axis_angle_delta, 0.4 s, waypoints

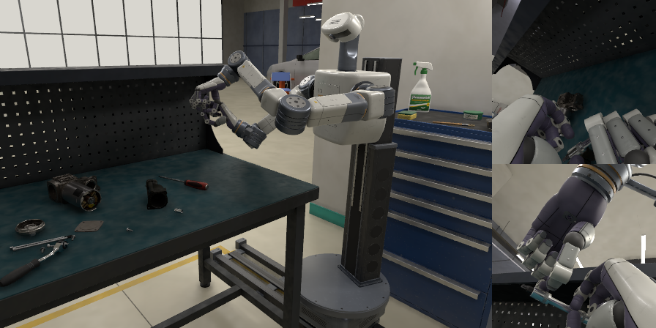R 608 -105 1056, 96 -28 -7, 0 -26 97, 0, tips 17 38 106, 19 53 108, 7 45 63, -10 43 56, -22 42 51. L 613 -58 1065, 23 9 -97, -91 37 -18, 11, tips 17 -28 106, 18 -65 108, 6 -44 74, -10 -40 66, -21 -39 60. Base. Camera 912 1242 1283, -32 -90 -30, -94 34 0

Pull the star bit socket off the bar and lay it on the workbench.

right position: 0.0 0.0 0.0; thumb: 0.3 1.4 -0.7; index: 0.3 -1.4 -0.9; middle: 0.0 0.0 0.0; ring: 0.0 0.0 0.0; little: 0.0 0.0 0.0
left position: 0.4 0.0 -1.1; rotation: -1.00 0.03 -0.03 0.7; gripper: 1.1; thumb: 0.0 0.0 0.1; index: 0.0 0.0 0.0; middle: 0.0 0.0 0.0; ring: 0.0 0.0 0.0; little: 0.0 0.0 0.1
base: 0.0 0.0 0.0
